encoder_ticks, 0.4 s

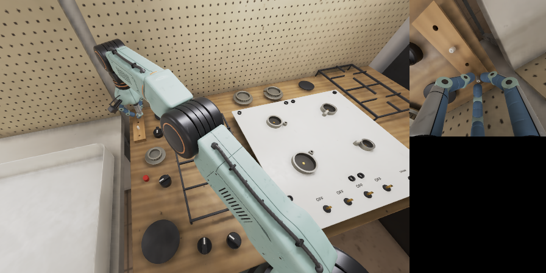R joints -27 53 29 -6 81 2, 623 311 857, 9 5 -99, 90 42 10, 14, tips 0 -15 146, 13 7 146, -14 8 146. Torso joints 109. Base. Head -17 53. Camera 65 188 1350, 58 -18 -79, -30 -96 0
1740,2646,2379,1985,2973,2068,14,0,-15,146,13,7,146,-14,8,146,109,0,0,2048,1852,2647

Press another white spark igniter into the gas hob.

1740,2646,2383,1985,2968,2069,3,0,-8,146,7,4,146,-9,5,146,109,0,0,2048,1852,2647
